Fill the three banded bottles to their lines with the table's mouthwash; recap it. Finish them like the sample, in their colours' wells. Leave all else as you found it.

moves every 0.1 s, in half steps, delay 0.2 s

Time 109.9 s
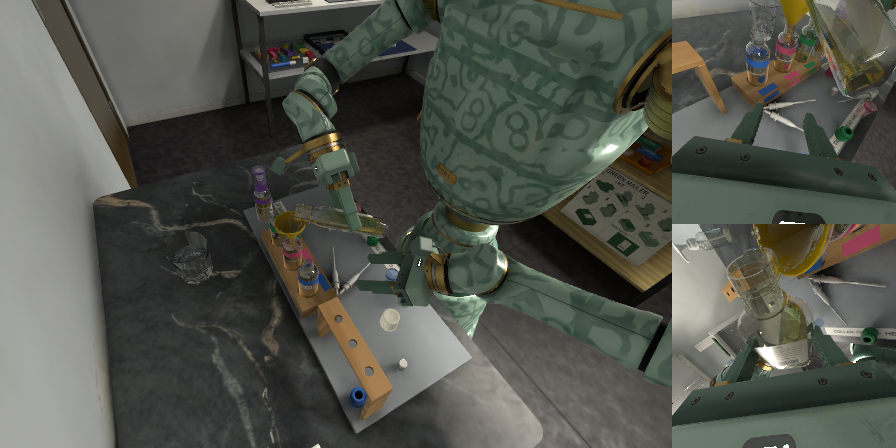C547 R514611350536570438487570571072e498592454 L523633343421551535540499592056e613575277

hold
hold
hold
hold
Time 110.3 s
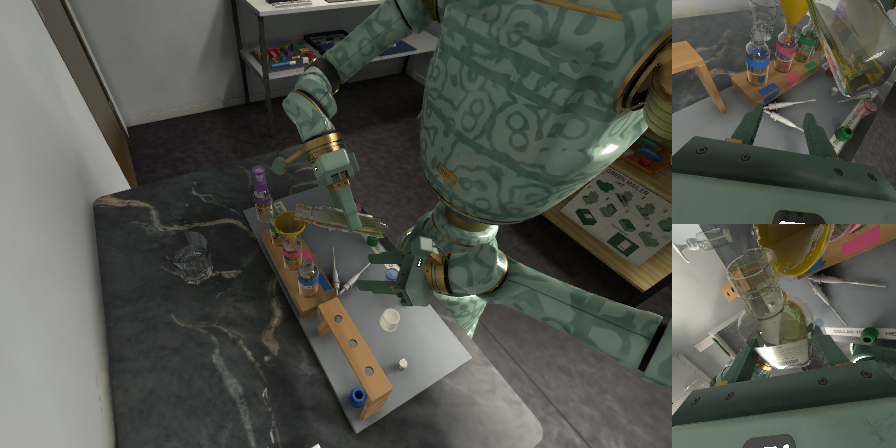C547 R514611350536570438487570571072e498592454 L523633343421551535540499592056e613575277

hold
hold
R502488502500500486500
R502476502499500474500
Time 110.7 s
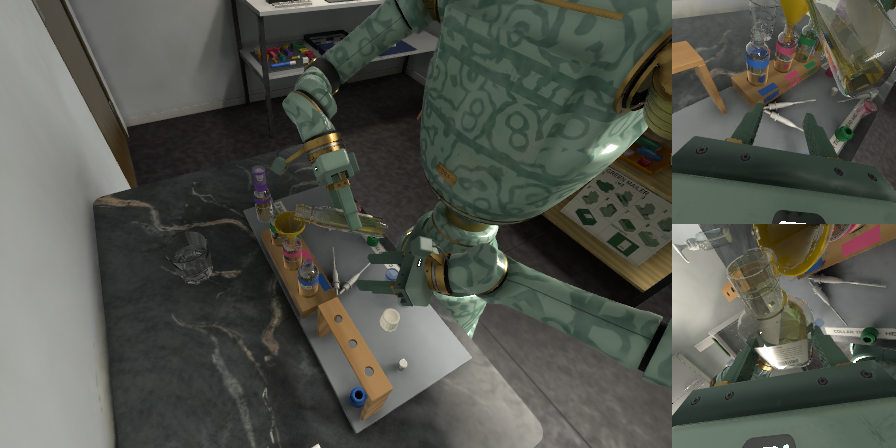C547 R514611350536570438487570571072e498592454 L523633343421551535540499592056e613575277

R502476502499500476500
R500484500500500484500
R500488500499500488500
R502492500499500490500
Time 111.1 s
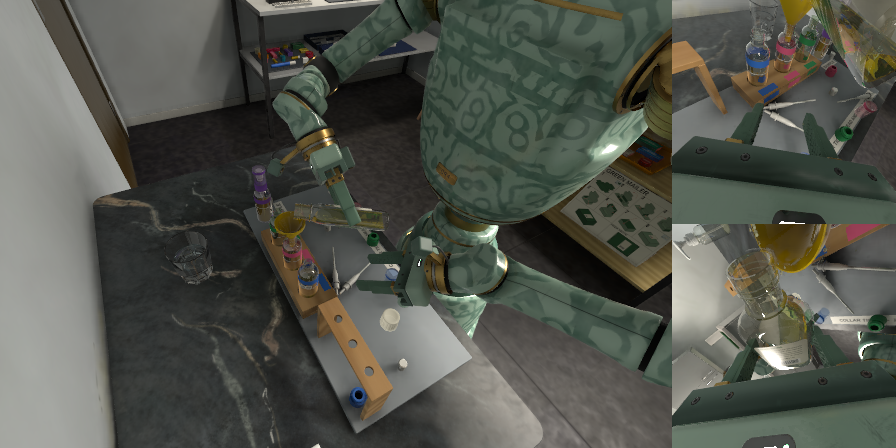C547 R514607350546563438498571570072e498591454 L523633343421551535540499592056e613575277

R502496502
hold
R500496500
hold
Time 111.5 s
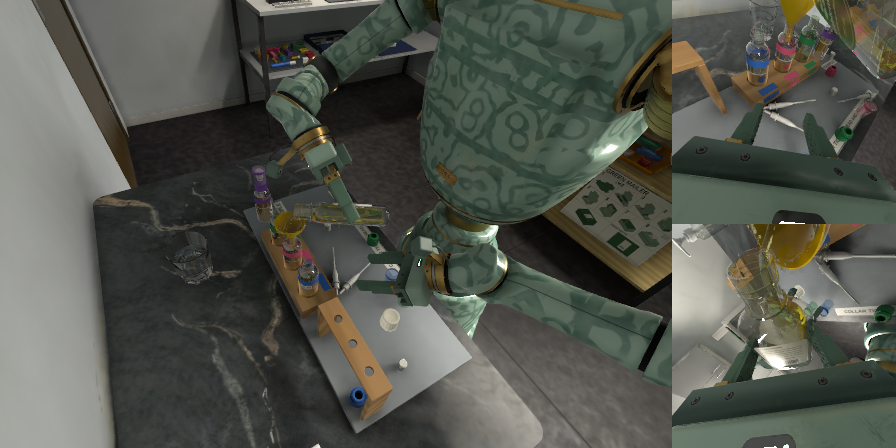C547 R514606350549561437502571570072e498591454 L523633343421551535540499592056e613575277

R500498500500500498500
R500500502500500500500
R500506502501500506500
R502512500502500514500
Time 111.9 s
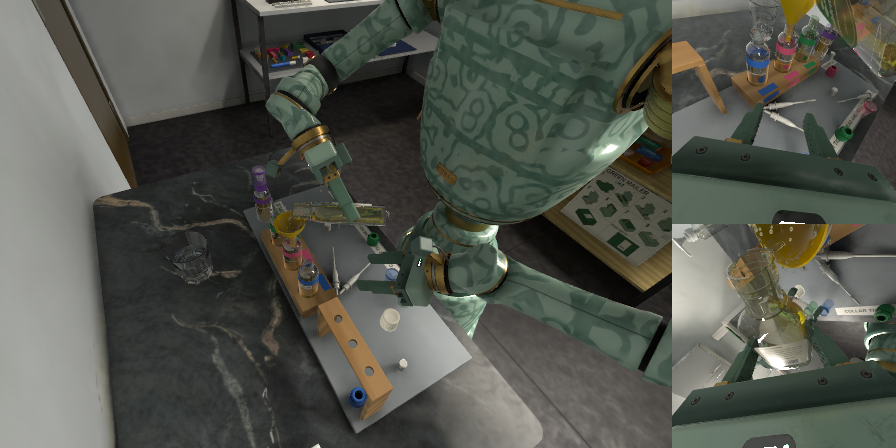C547 R514606350550560437502571570072e498591454 L523633343421551535540499592056e613575277

R502514500500500518500
R500514500500500518500
R498512502500500516500
R500508502499500512500
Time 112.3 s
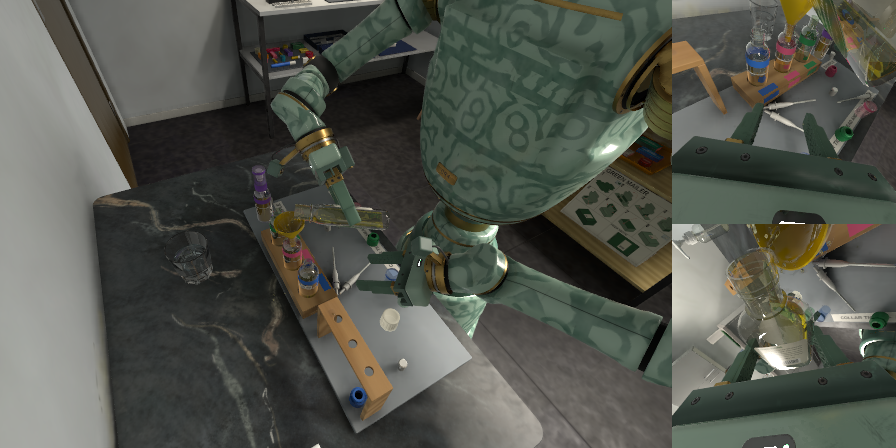C547 R514608350543565438495571571072e498591454 L523633343421551535540499592056e613575277

R500506500501500508500
R500504500501500506500
hold
hold
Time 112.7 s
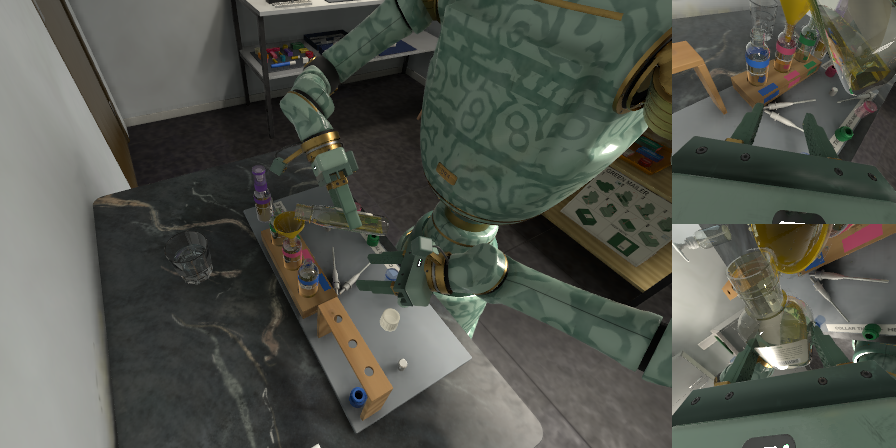C547 R514610350537569438489570571072e498591454 L523633343421551535540499592056e613575277

hold
hold
hold
hold
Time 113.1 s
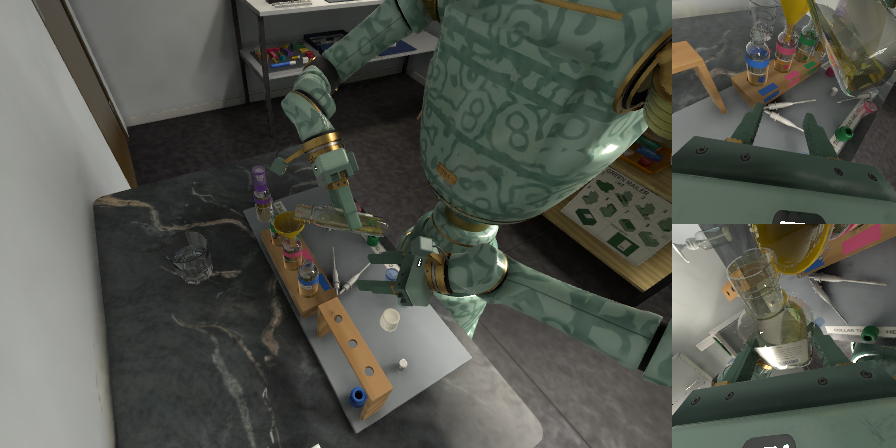C547 R514611350537569438488570571072e498591454 L523633343421551535540499592056e613575277

hold
hold
hold
hold
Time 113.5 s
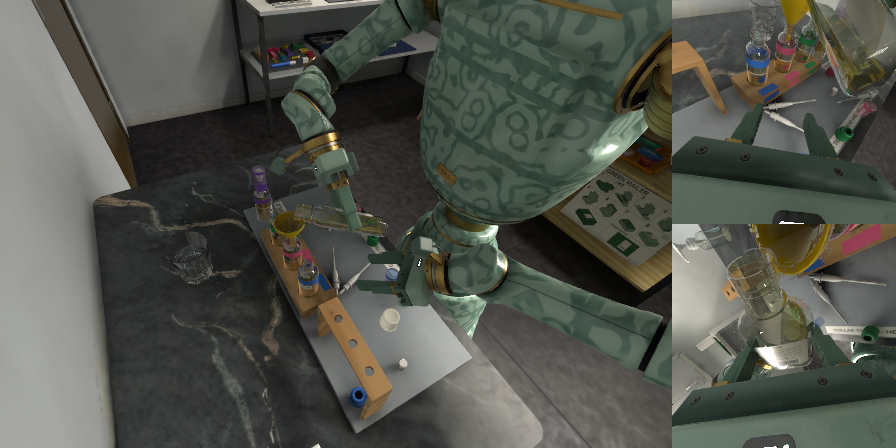C547 R514611350537569438488570571072e498591454 L523633343421551535540499592056e613575277

hold
hold
hold
hold
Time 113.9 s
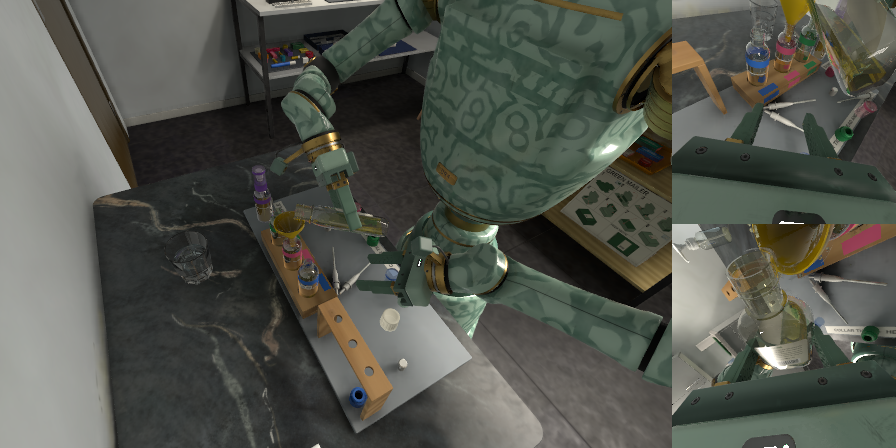C547 R514611350537569438488570571072e498591454 L523633343421551535540499592056e613575277

hold
hold
R488488521500500502500 L498478498501492492518
R473476541500500504500 L494460499502482482500
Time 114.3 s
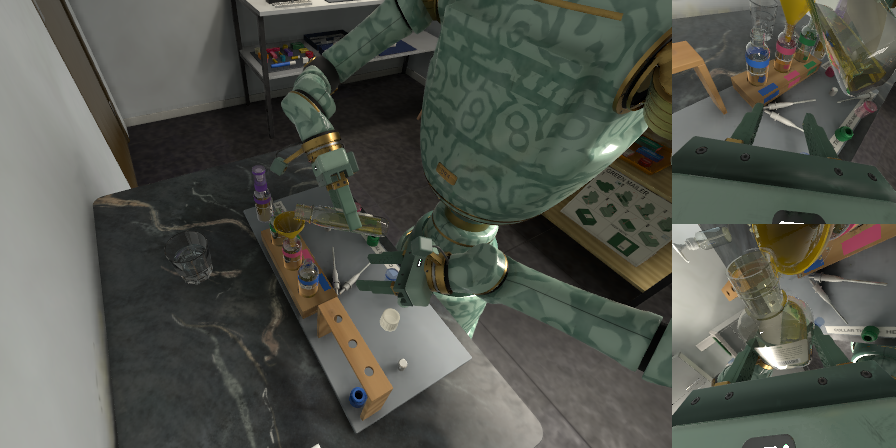C547 R514611350537569438488570571072e498591454 L523633343421551535540499592056e613575277

R458478559498500504500 L481456508503476477500
R453486568498500504500e495482563 L470464516503474477500
R452490572500500504500e500482566 L462468516501474478500
R452492572500500504500e502478566 L460470517499472478500e411496518
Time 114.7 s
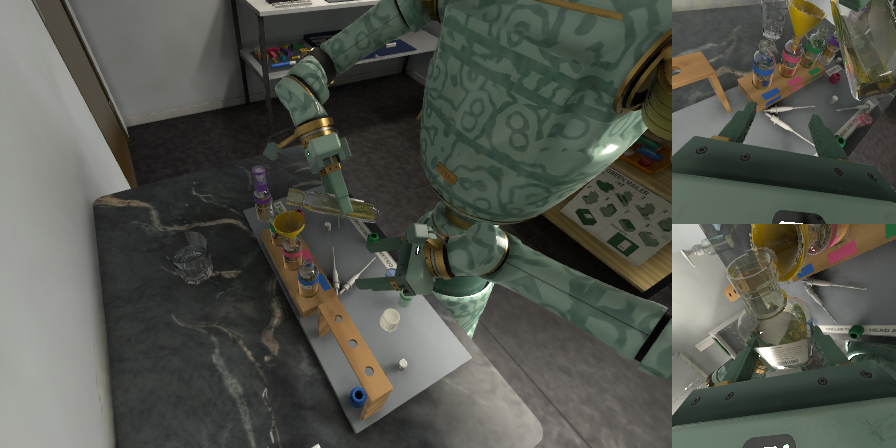C547 R507607360535570437486570570072e496587465 L520626344424560525526493596074e603571276

R452494572500500504500e503476564 L458470519500470480500e408498527
R452496572500500504500 L456472519500470482500e411500534
R452494572501498506500 L458474519500470482500e414498538
R452494572 L458472517498468484500e414494544
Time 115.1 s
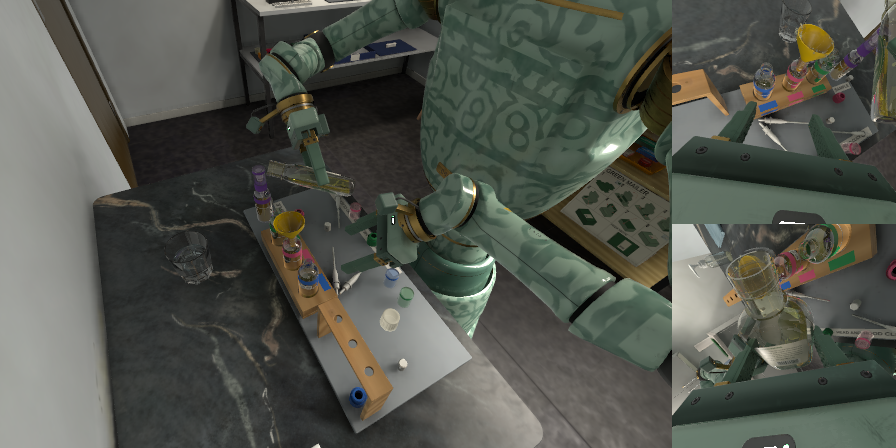C547 R497606375532571438484569571072e497582480 L511620348431572510504490599074e584571281

R452494570500500504500 L458472517496468486500e417492550
R454494570500502504500 L458470517497466488500e420486554
R459496561500500504500 L458470519495466489500
R467496548500500504500 L460470519495468491500
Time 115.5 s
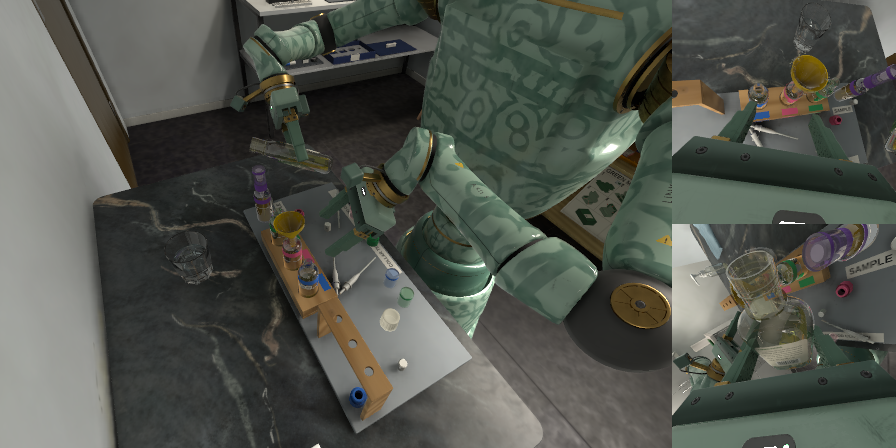C547 R487604391530572438481568571072e499576492 L502614351439579494480492598074e567569292

R481496528 L462474516495470493500
L467476512495472494500
L481486508498484496500
L494494503
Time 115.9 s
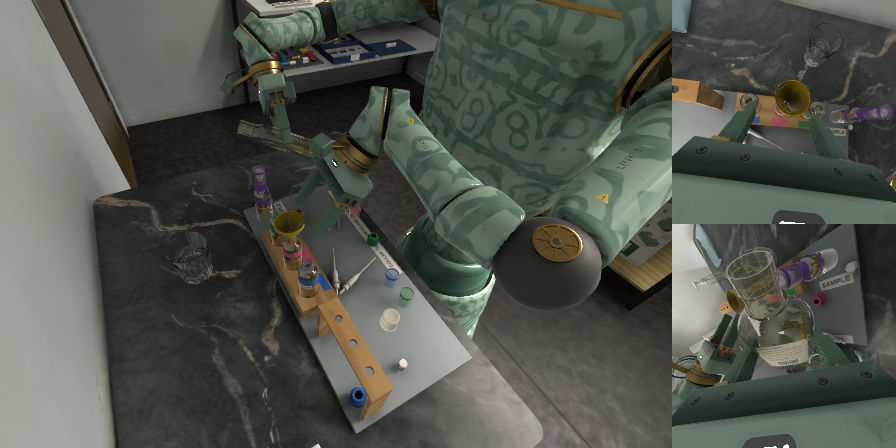C547 R481604399528573438480568571072e501573496 L493608355449583478457498590074e553564304

hold
hold
hold
hold
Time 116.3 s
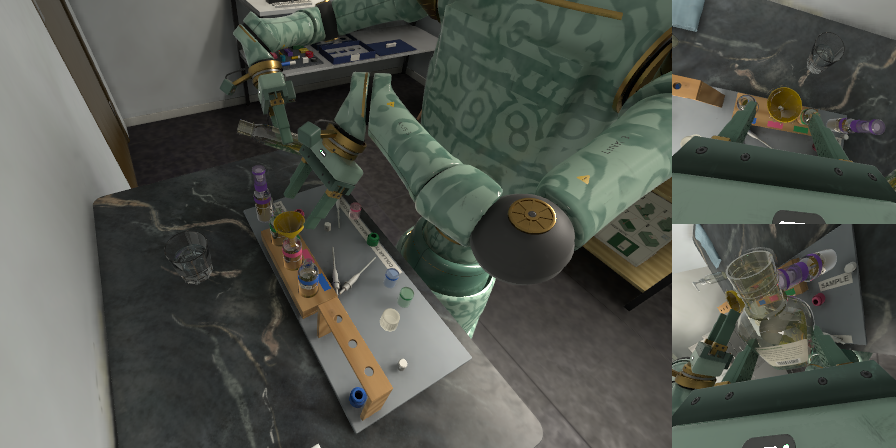C547 R481604399528573438480568571072e500573496 L491607356451583475453499588074e552563305

hold
hold
L502500500
hold
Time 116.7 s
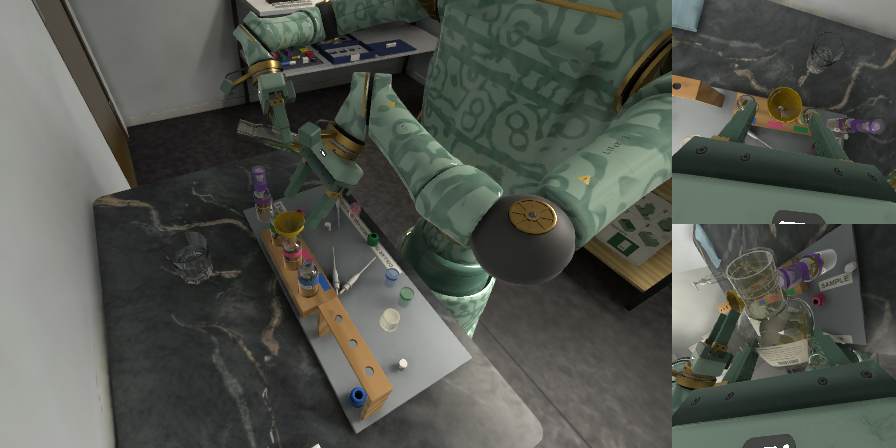C547 R481604399528573438480568571072e500573496 L491607356451583475453499588074e552563305

hold
hold
L492508497497498488500
L483516496496498478500
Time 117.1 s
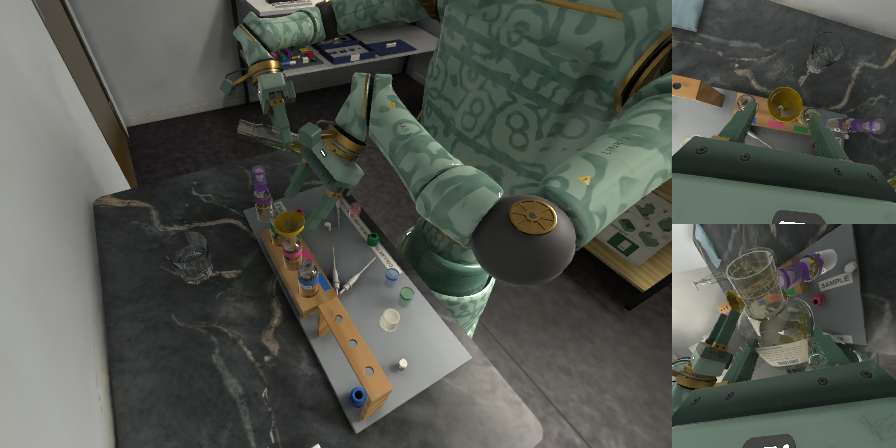C547 R481604399528573438480568571072e500573496 L491607356450583475453499588074e552563305

L481522494498500484500
L485524492
L493518493
L498508496
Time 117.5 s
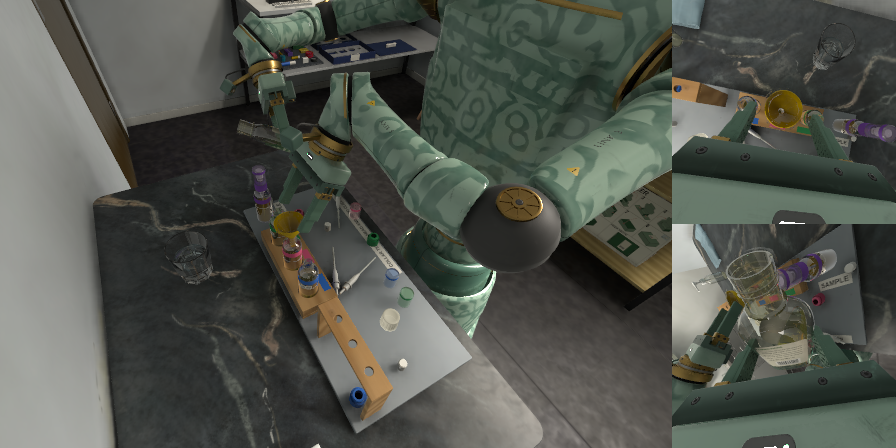C547 R481604399528573438480568571072e500573496 L488611355460587473453506588074e550564309

hold
L500500500
L500500500500500500477
hold
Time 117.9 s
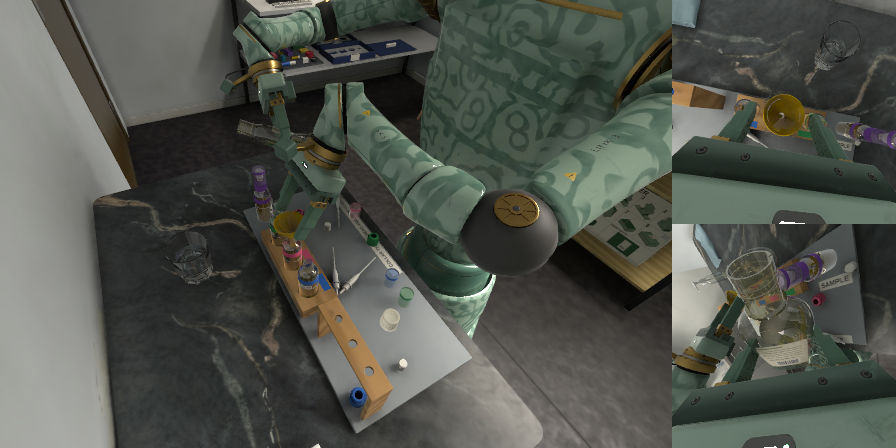C547 R481604399528573438480568571072e500573496 L487613354459587473453505588074e551565309

hold
hold
L502494500
L502470502
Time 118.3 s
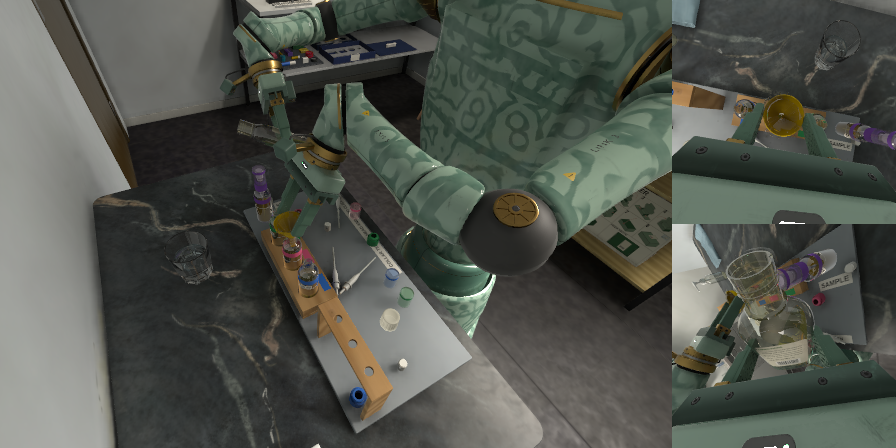C547 R481604399528573438480568571072e500573496 L487613354460587473453506588054e550565309

L497448508500500502500
L482448536501500506500
L467462566501500512500
L466480572502500514500
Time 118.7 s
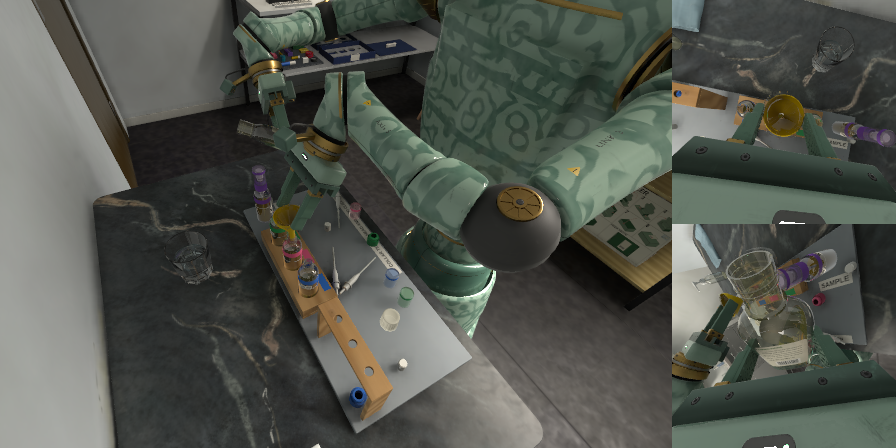C547 R481604399528573438480568571072e500573496 L486606355458587473453505588054e548560311

L472494558501500512500
L486500532501500508500
hold
hold
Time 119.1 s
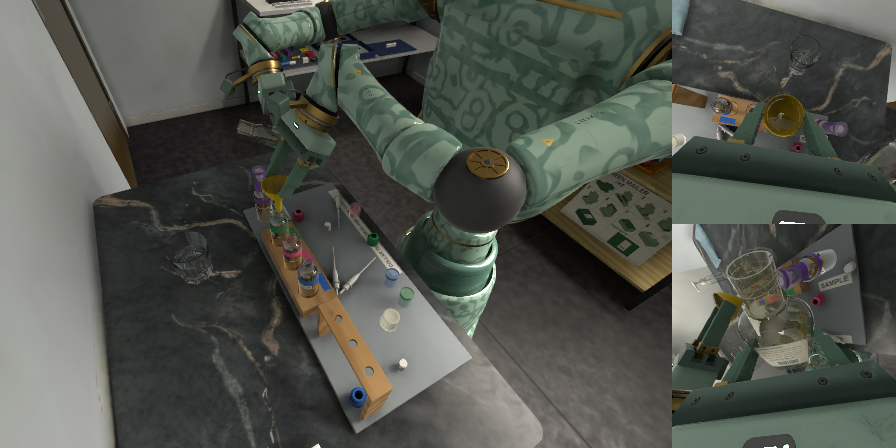C547 R481604399528573438480568571072e500573496 L480603369452583474452500588054e543560321

hold
hold
L502506500
L502518500502500500500
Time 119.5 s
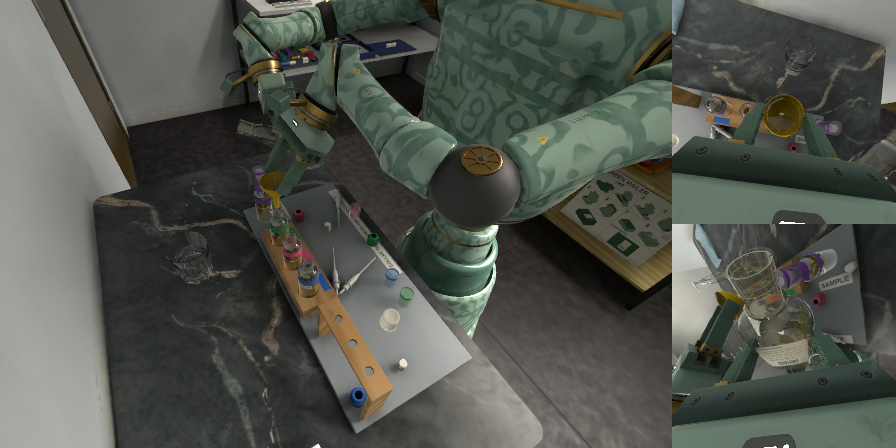C547 R481604399528573438480568571072e500573496 L480603369451583474452500588054e543560321

L500530500
L500538502
L502538502
L502530500
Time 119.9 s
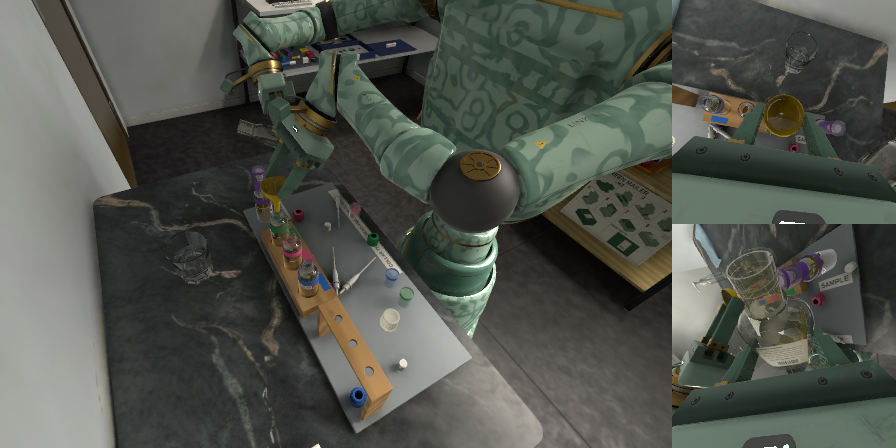C547 R481604399528573438480568571072e500573496 L480608369451583474452499588054e544563321

L502516500
hold
hold
L500500500500500500520
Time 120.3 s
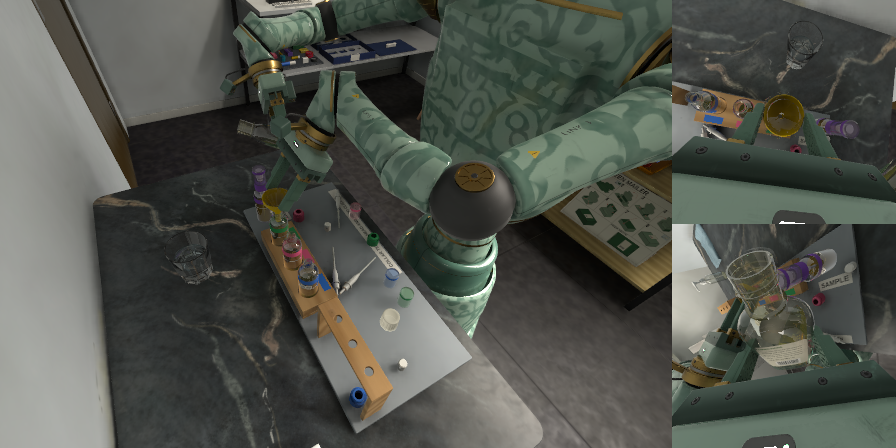C547 R481604399528573438480568571072e500573496 L480613369451583475452499588054e545566321

hold
hold
L502498502
L504496500500502500500
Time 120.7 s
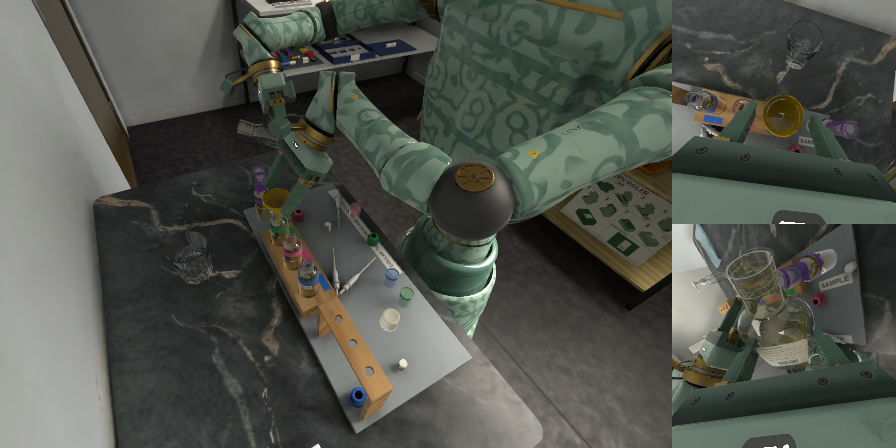C547 R481604399528573438480568571072e500573496 L480613369451583475452499588074e545566321

L515482494502506500500
L529470489502510502482
L544476483503520506500
R504498498 L558488479505532507500
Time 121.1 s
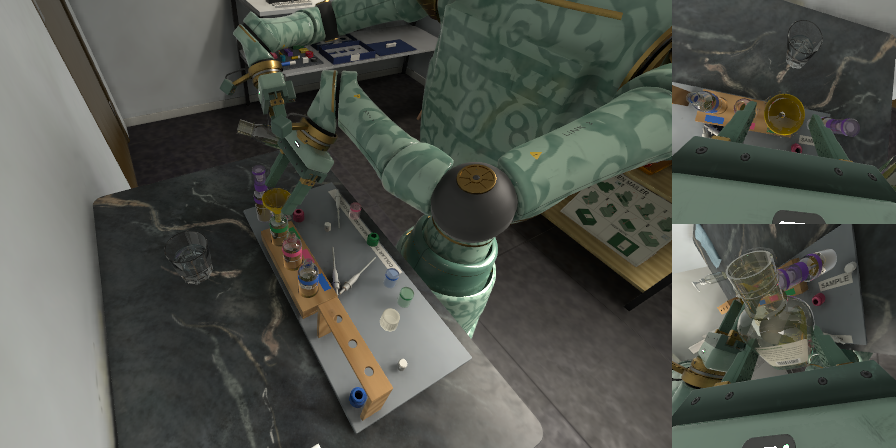C547 R481604399528573438480568571072e500573496 L482611369450584477455498589074e546565317

R516502480 L564496479505536509500
R530504462 L564500479503536512500
R540506449 L564508479504536514500
R544506441500500498500 L562514479502536516500
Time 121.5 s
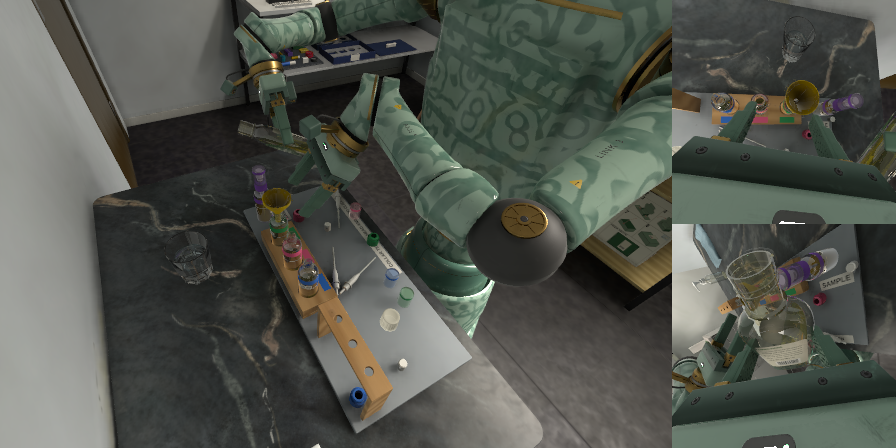C547 R483604396528573438480568571072e500575494 L494608364441580492477493597072e558567300

R547506438 L556526481502534518500
R547506438500500498500 L549540484500532518500
R547506438500500498500 L539550489500532520500e580518461
R547506438 L530556495499532522500
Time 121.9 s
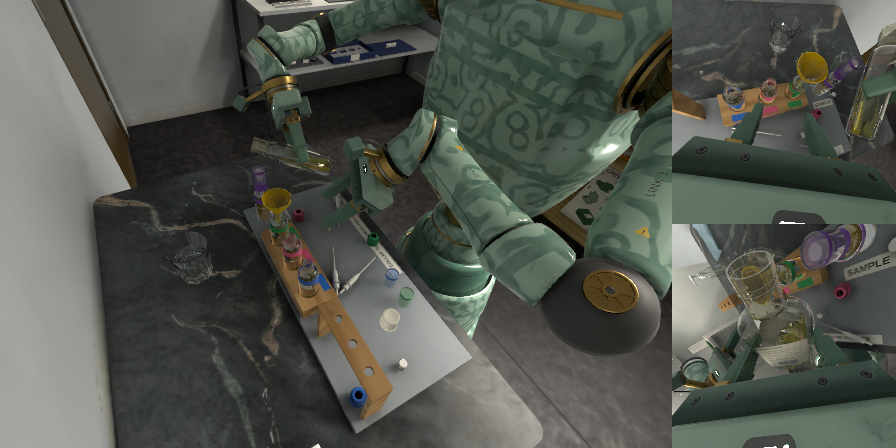C547 R492606384529573438481568571072e498580484 L506612360432572510504490599056e576573287

R547508440500500498500e500530444 L524560495499530524500
R544512443 L520562496499528524500
R531522458500500498500 L518558496497526525500
R519528476 L516548498497522523500
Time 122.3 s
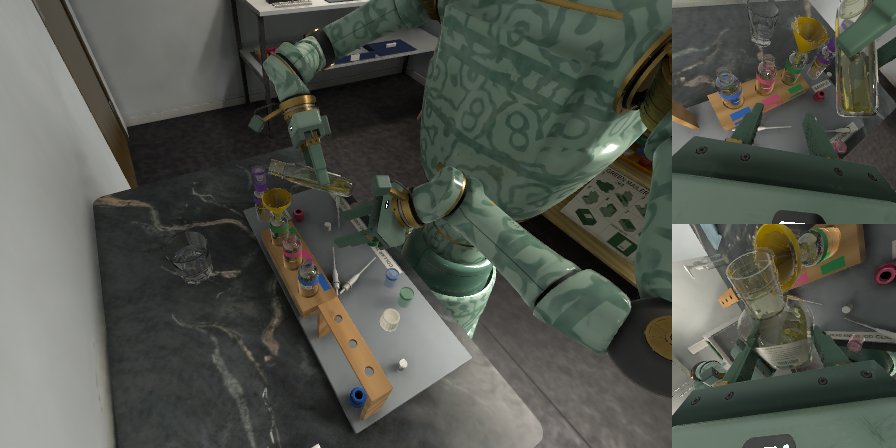C547 R502608370530573438482568571072e497586472 L512625359425560526527493596056e591577282

R509520491 L510528501497514512500
hold
L500500500
hold
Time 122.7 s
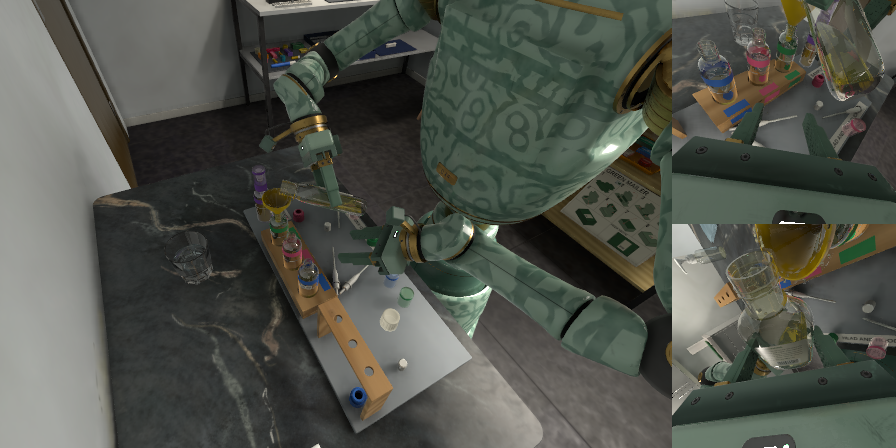C547 R506613365531572438482568571072e498589469 L515633358422551535541499591056e597581282

hold
hold
hold
hold
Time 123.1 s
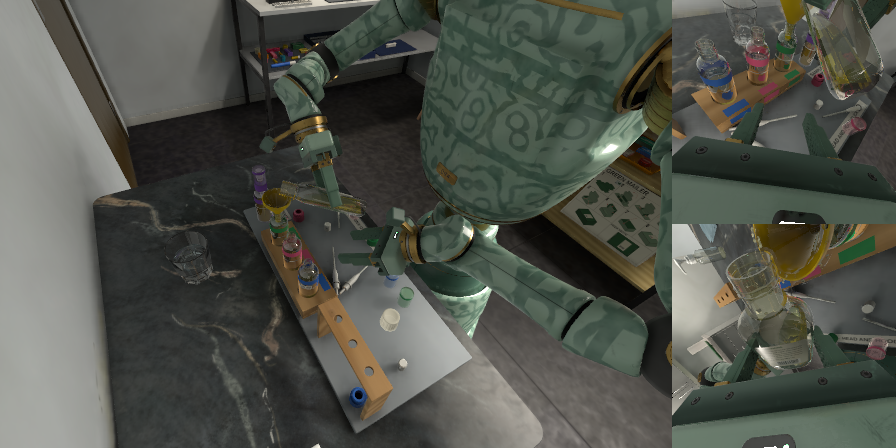C547 R506613365531572438482568571072e498589469 L515633358422551535541499591056e597581282

hold
hold
hold
hold
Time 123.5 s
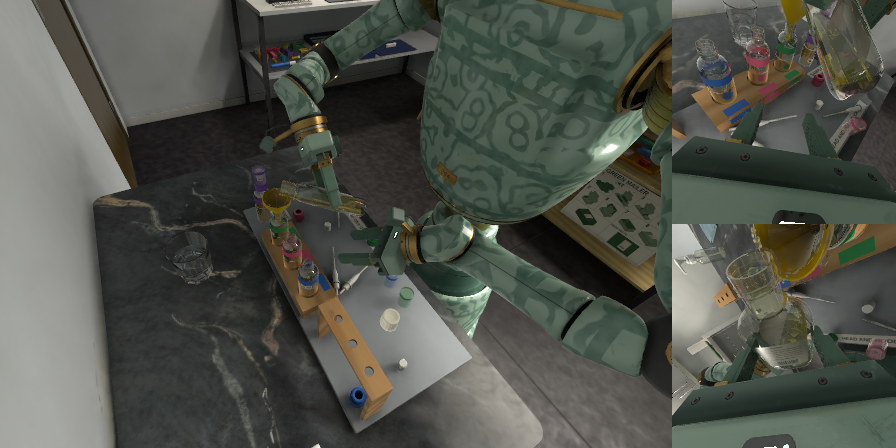C547 R505613365531572438482568571072e498589469 L515633358422551535541499591056e597581282

hold
hold
R502488502498500486500
R504476502499500472500
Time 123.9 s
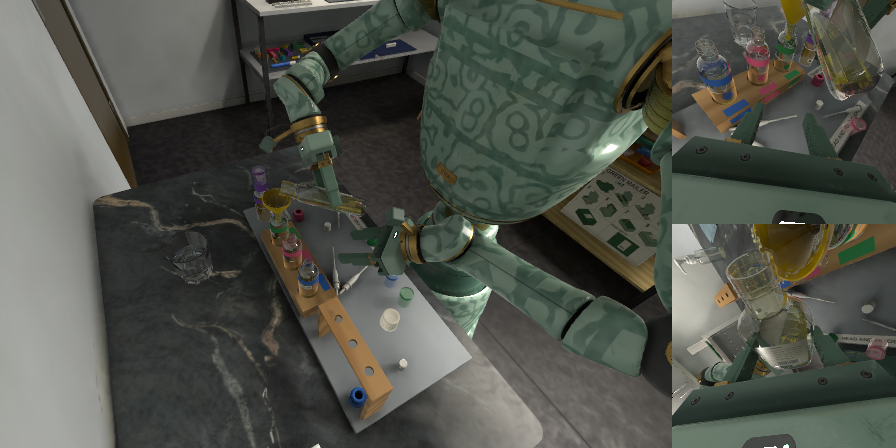C547 R505613365531572438482568571072e498589469 L515633358422551535541499591056e597581282

R504470500498500468500
R502472500499500472500
R500478500499500478500
R500484500500500484500
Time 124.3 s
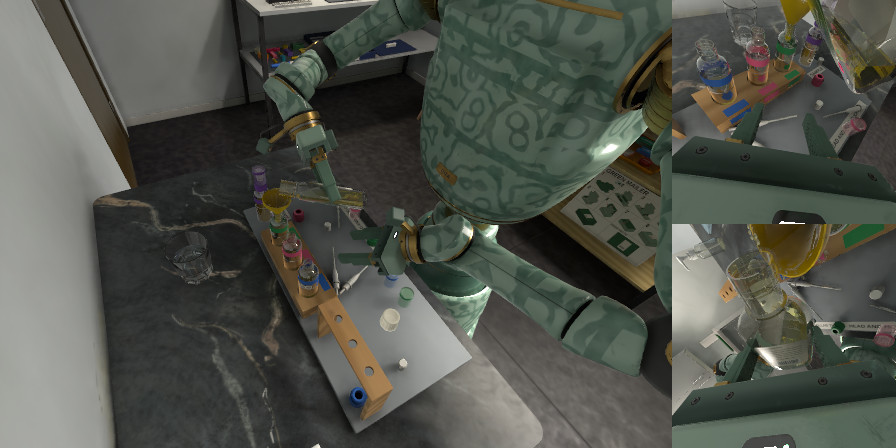C547 R506608365544565437495571570072e497588469 L515633358422551535540499591056e597581282

R502490500501500490500
R502494502499500494500
hold
R500498500500500498500
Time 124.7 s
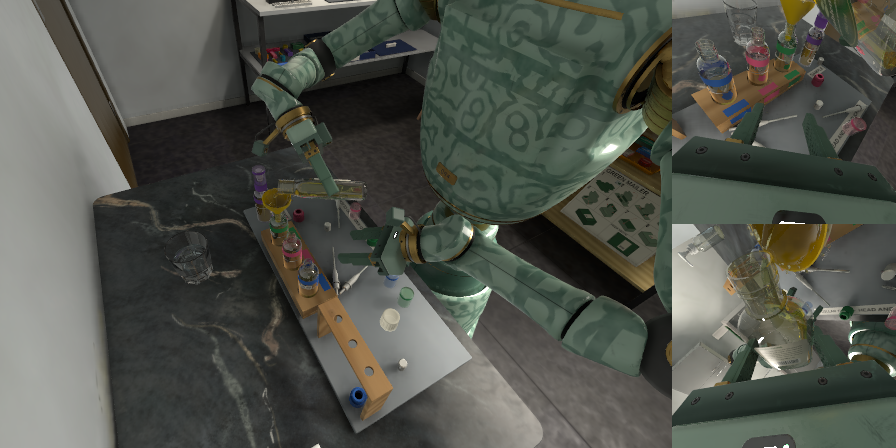C547 R506605365550560438503571570072e497587468 L515633358422551535540499591056e597581282

hold
R500496500500500498500
hold
R500498502500500498500
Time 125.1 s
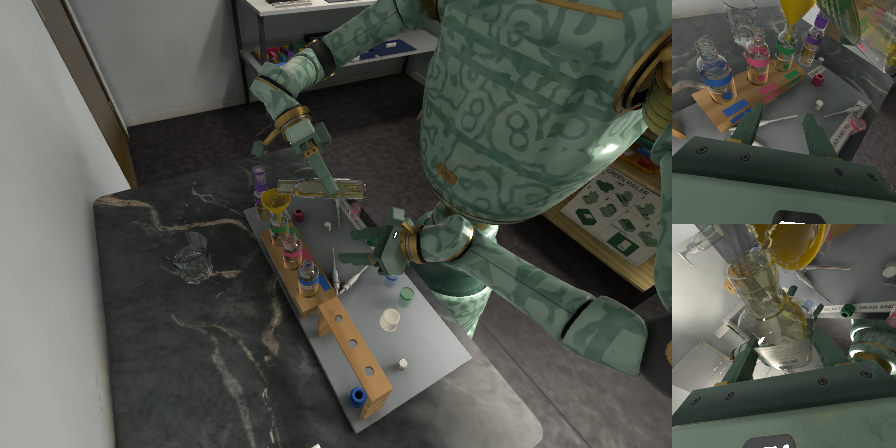C547 R506605365551559437504571570072e497587468 L515633358422551535540499591056e597581282

R502498502
R502496500
R500496500500500498500
hold
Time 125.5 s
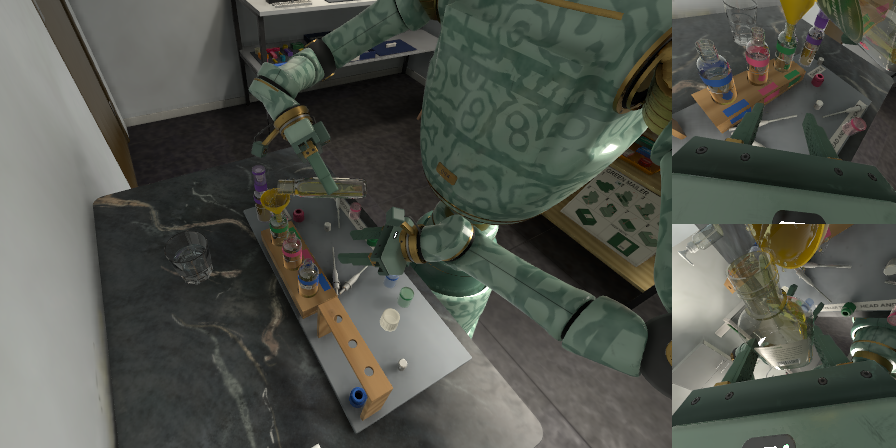C547 R506605366552558437505571570072e496587468 L515633358422551535540499591056e597581282

R500498500500500498500
hold
R502496500500500498500
hold
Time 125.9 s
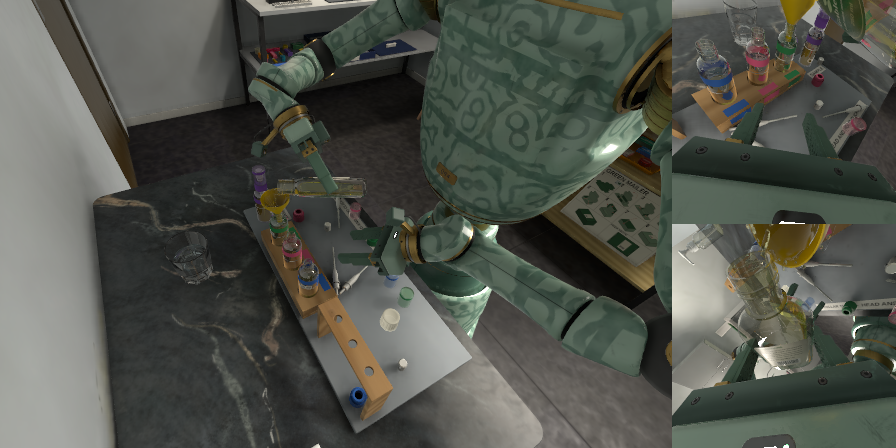C547 R506605365553557437506571570072e496587468 L515633358422551535540499591056e597581282

R500496502500500498500
hold
R500498500502500498500
R500498500
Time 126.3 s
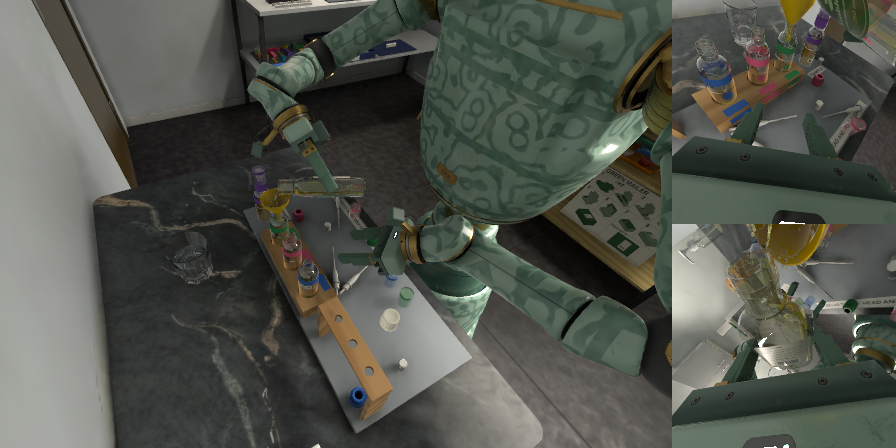C547 R506604365554557437507571570071e496587468 L515633358422551535540499591056e597581282

R500496500500500498500
hold
R500498502500500498500
R502498502500500498500
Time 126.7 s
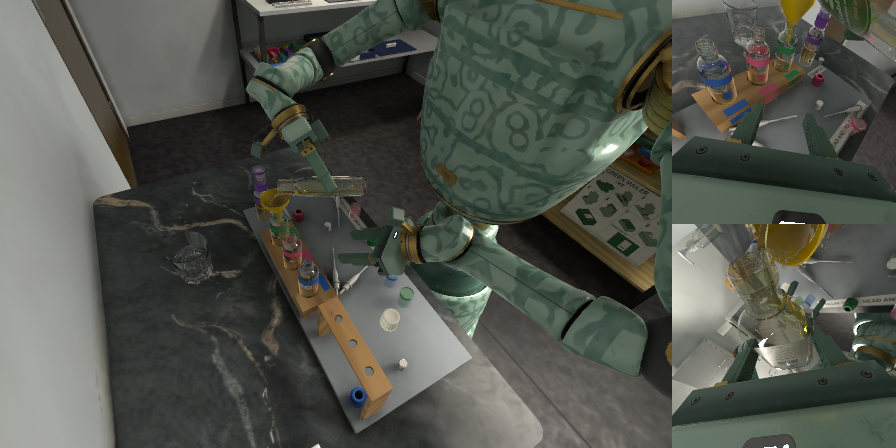C547 R506604365554556437508571570071e496587468 L515633358422551535540499591056e597581282

R502496500500500498500
R500496500500500498500
hold
R500498502500500498500
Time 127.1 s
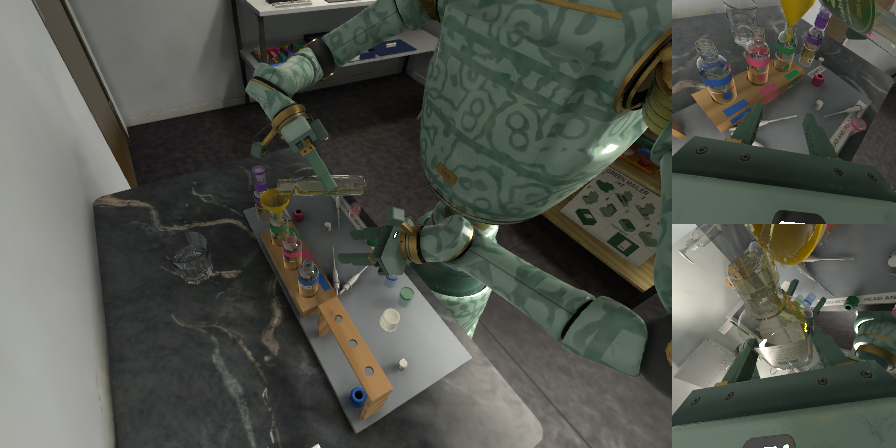C547 R506603365555555437509571570071e496587468 L515633358422551535540499591056e597581282

hold
R500496500500500498500
R500496500500500498500
R500496500500500498500
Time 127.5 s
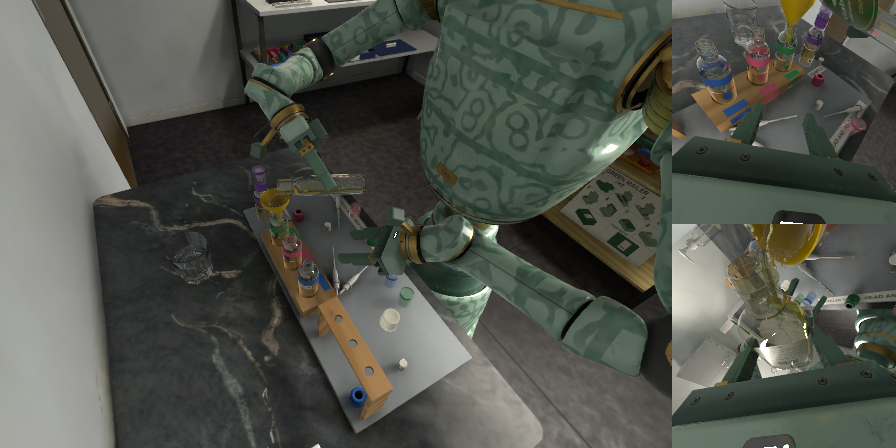C547 R506603366556554437510571570071e496587468 L515633358422551535540499591056e597581282

R500498500500500498500
hold
R502504500501500506500
R504510502500500514500
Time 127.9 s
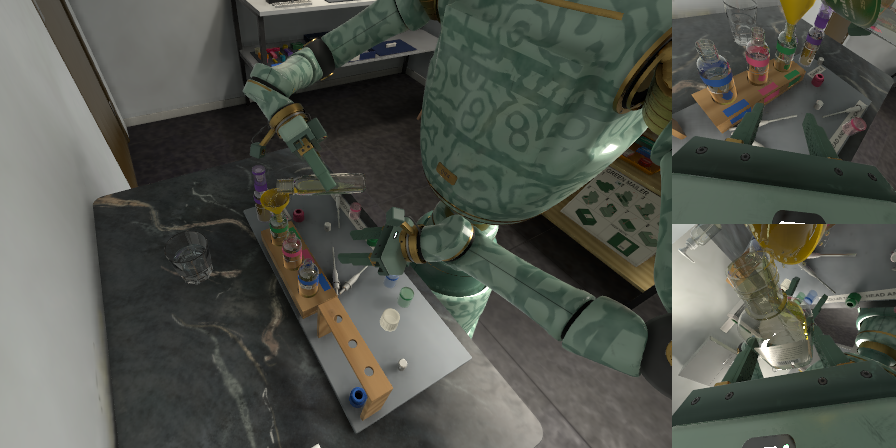C547 R506603366557553437511571570071e496587468 L515633358422551535540499591056e597581282

R504514502500500518500
R502516502500500518500
R502514500500500516500
R502510500502500514500
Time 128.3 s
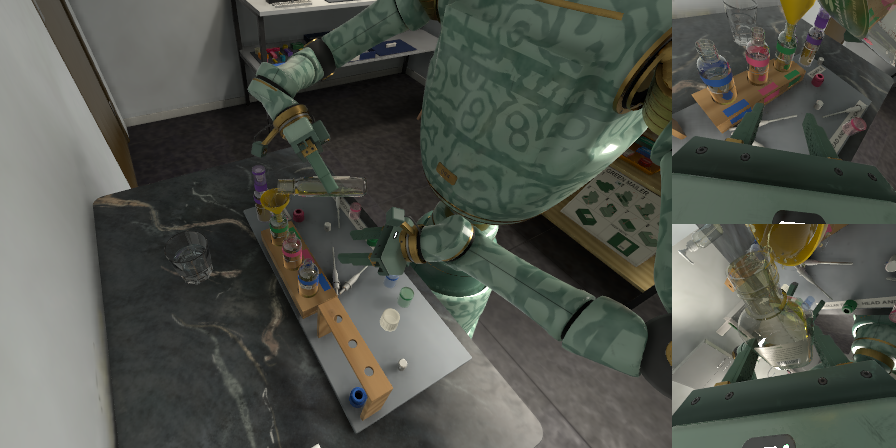C547 R506605366551559437504571570071e496587469 L515633358422551535541499591056e597581282

R500506500501500510500
R500502502
R500502502500500502500
hold
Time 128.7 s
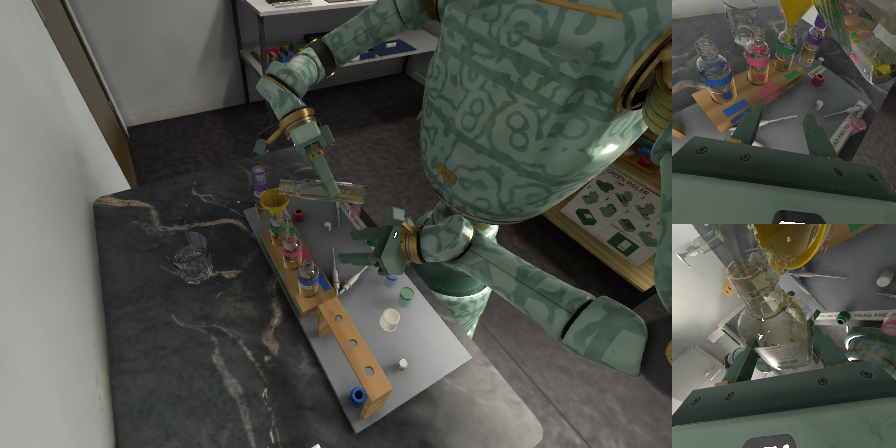C547 R506607365546564438497571571071e497587469 L515633358422551535540499591056e597581282

hold
hold
hold
hold
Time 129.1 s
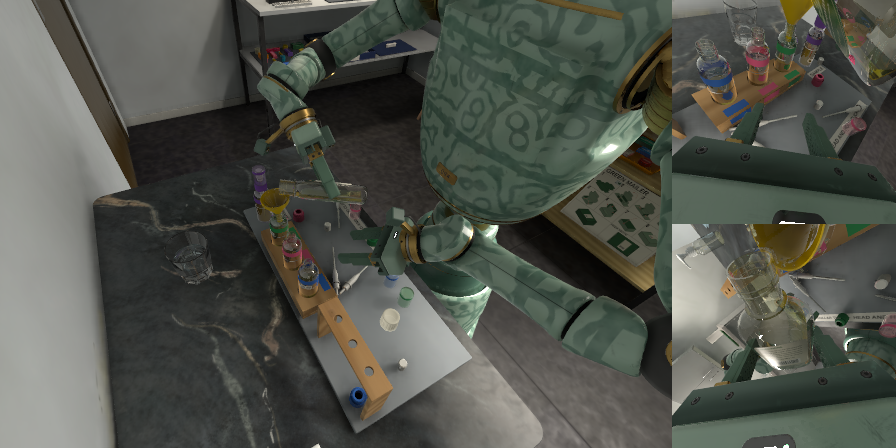C547 R506608366545564438497571571071e497587469 L515633358422551535540499591056e597581282

hold
hold
hold
hold
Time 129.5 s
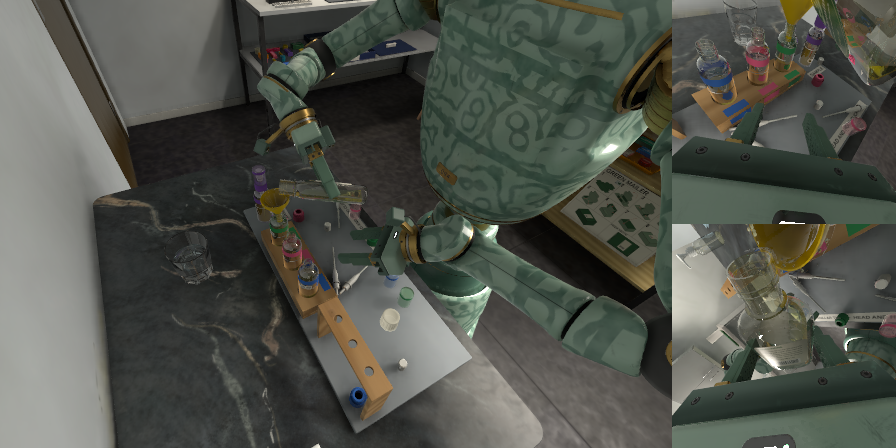C547 R506608366545564438497571571071e497587469 L515633358422551535540499591056e597581282

hold
hold
hold
hold
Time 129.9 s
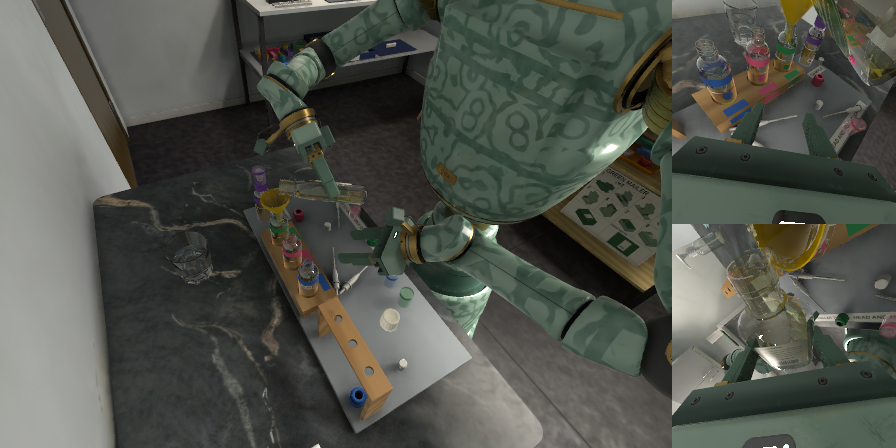C547 R506608366545564438497571571071e497587469 L515633358422551535540499591056e597581282

hold
hold
R500488500499500488500
R500478500499500478500
